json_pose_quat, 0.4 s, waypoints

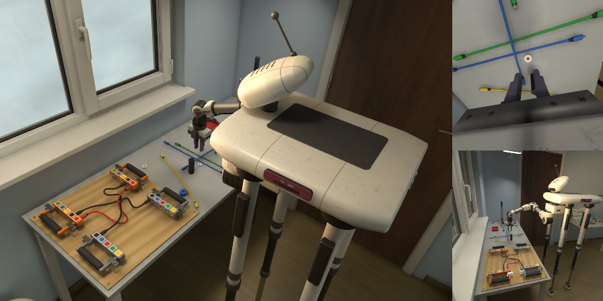R 643 -263 117, -1 0 -100, -100 1 1, 24. Base. Camera -240 837 1155, 44 -67 -60, -80 -59 7
{"arm": {"position": [0.643, -0.263, 0.117], "rotation": [0.004, 0.702, -0.712, -0.002], "gripper": 0.024}, "base": [0.000, 0.000, 0.000]}

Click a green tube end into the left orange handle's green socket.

{"arm": {"position": [0.641, -0.413, 0.052], "rotation": [0.004, 0.702, -0.712, 0.000]}}
